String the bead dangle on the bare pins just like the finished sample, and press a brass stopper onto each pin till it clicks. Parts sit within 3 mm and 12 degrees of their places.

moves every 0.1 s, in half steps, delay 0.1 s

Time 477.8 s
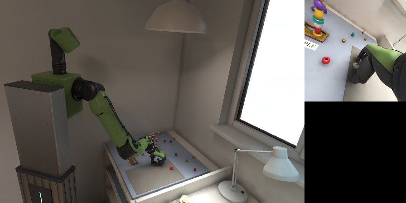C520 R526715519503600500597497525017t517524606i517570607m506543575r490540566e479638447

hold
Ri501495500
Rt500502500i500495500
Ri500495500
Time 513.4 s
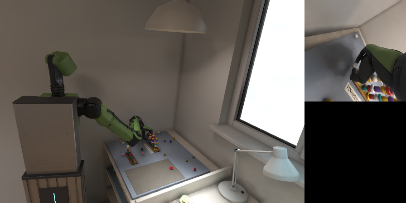C520 R508710591529591470576497565009t518529607i518562608m507543569r490541561e480663515

hold
R500496500
R500486500e500488500
R500472500e500472500
R499456498e500458500
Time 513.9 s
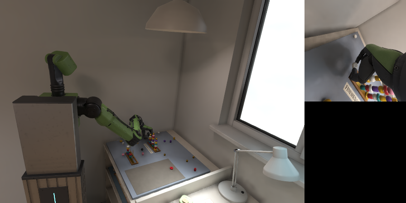C520 R509708591529591470576497564009t518529607i518562608m507543569r490541561e480663515

R499446498e503452501
R499440498e503450501
R500446500e501452502
R502452499e501454502
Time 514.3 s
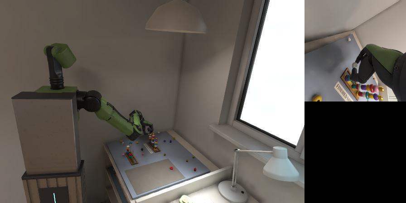C520 R508697591530590469576497564009t518529607i518562608m507543569r490541561e481653515

R502454499e500454500
R501454497e500454500
R499452498e500454500
R500454500e500454500
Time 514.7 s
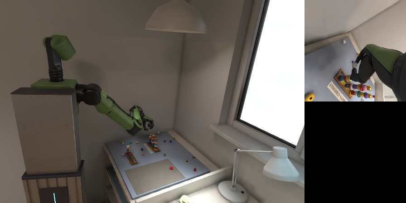C520 R508687591530590469576497564009t518529607i518562608m507543569r490541561e481643515

R500460500e498456501
R500474500e497466499
hold
hold
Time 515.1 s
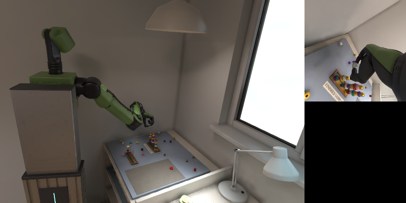C520 R508680591529591470576497564009t518529607i518562608m507543569r490541561e480634515

hold
hold
hold
R493498499499492498500
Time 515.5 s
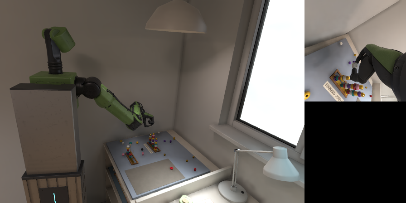C520 R508680591529591470576497564009t518529607i518562608m507543569r490541561e480634515

R486498498498482496500
R476500496497472495500
R468500493497466495500
R461500492497462495500
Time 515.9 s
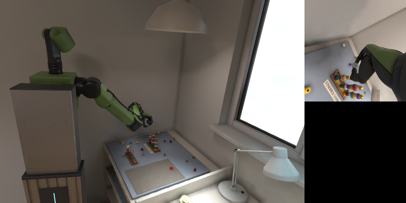C520 R505680590536590473566496575009t518529607i518562608m507543569r490541561e481634512

R458498491497460495500
R455500488497460495500
R450500488498462496500
R447500485498462496500
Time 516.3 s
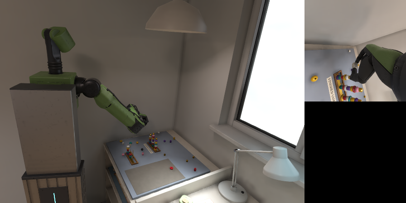C520 R497680588545588483542496591009t518529607i518562608m507543569r490541561e484633503

R443498482497460497500
R442496479497460497500
R438496476499462498500
R435496473497462499500
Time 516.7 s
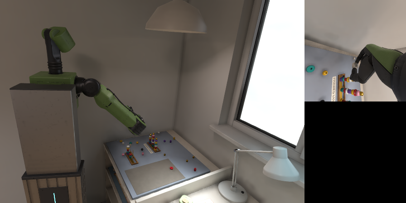C520 R486679585551586496515496599009t518529607i518562608m507543569r490541561e487631496

R433494469497460499500
R432492468500460500500
R430490464500460500500
R426488459498462501500
